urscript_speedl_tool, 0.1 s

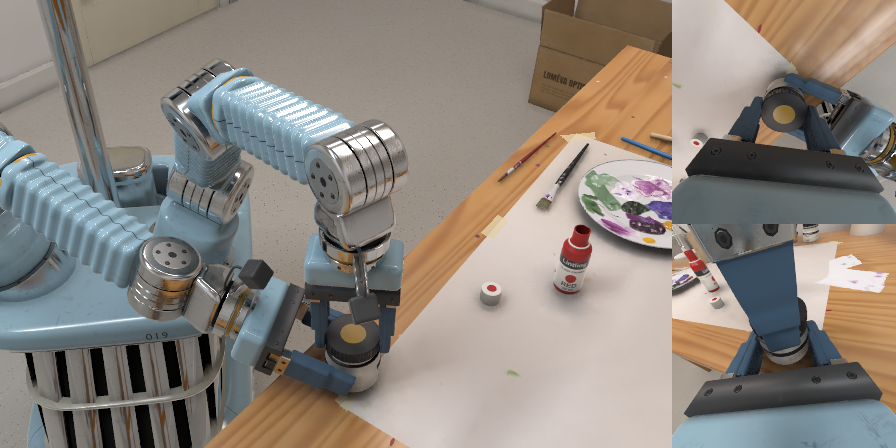R 13 658 536, 91 34 -22, -24 0 -97, 61. L 18 618 536, 0 100 -1, -99 0 11, 58. Camera 683, 0 65 76, 100 0 0

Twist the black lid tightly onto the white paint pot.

speedl(in_tool([0.000, 0.000, 0.000, 0.00, 0.00, 0.00]), a=5) # right
rq_move(115) # right
speedl(in_tool([0.000, 0.000, 0.000, 0.00, 0.00, 0.00]), a=5) # left
rq_move(123) # left
